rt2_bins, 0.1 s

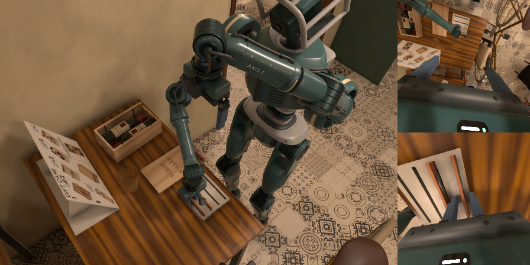R 446 12 787, 1 0 -100, 100 0 1, 28. L 475 78 1420, 0 0 -100, 0 100 0, 110. Base. Camera 848 471 2025, -41 -45 -79, -77 64 4

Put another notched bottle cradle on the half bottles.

0 128 128 128 128 128 128 255 128 128 128 128 128 128 0 128 128 128
